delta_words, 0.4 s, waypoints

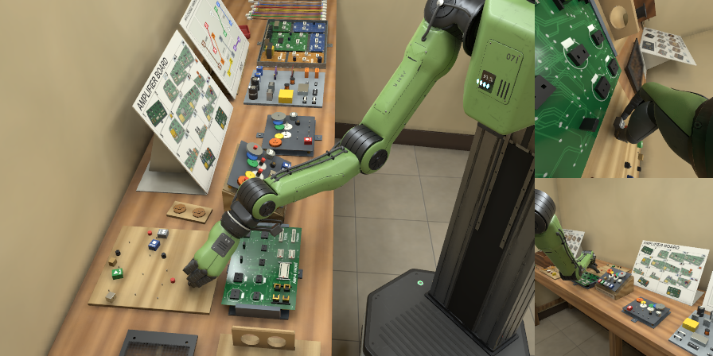R -173 870 717, -60 78 19, -30 0 -95, 10, tips 15 29 125, 15 65 126, 7 44 74, -10 40 66. Base. Camera 894, -1 64 77, 100 2 0

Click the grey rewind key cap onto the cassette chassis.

R right 0 tipnear 1 cw 2 tipright 2 close 10t500506499i500495499m500500497r500500498 B500500500
